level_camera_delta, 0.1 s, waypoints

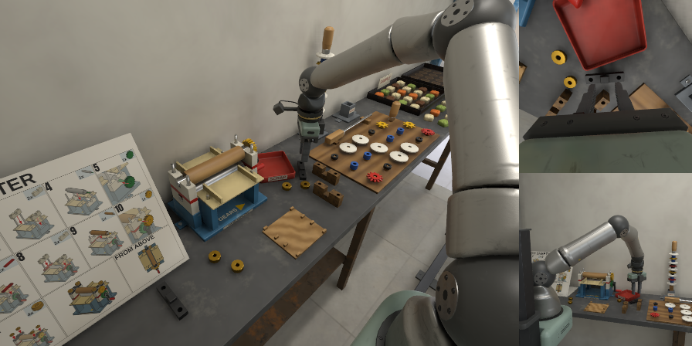R 146 503 733, 0 100 0, 1 0 100, 33. Base. Camera 569, 1 62 78, 100 -2 0

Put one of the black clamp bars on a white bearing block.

R499523499500499500500 B500500500
